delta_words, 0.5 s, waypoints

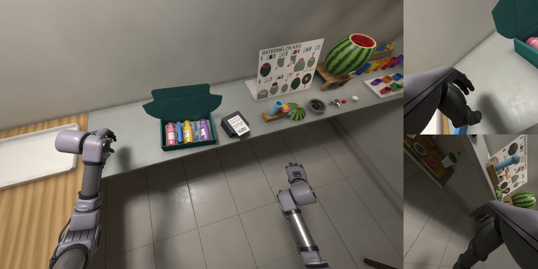R 490 803 133, 48 87 -5, 2 4 100, 96, tips 15 -12 123, 26 105 124, 5 106 125, -16 106 122, -40 102 103. L -421 630 252, 0 99 -16, 30 -15 -94, 46, tips 15 -17 124, 23 -77 125, 5 -77 125, -13 -77 122, -34 -78 109. Base. Camera 1543, 0 90 44, 100 0 0

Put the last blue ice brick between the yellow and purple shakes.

R up 1 tipaway 0t500500500r500500500 L left 114 down 33 near 43 tipaway 6 ccw 41 tipleft 3 open 1t500500500i500500500m500500500r500500500l500500500 B500500500
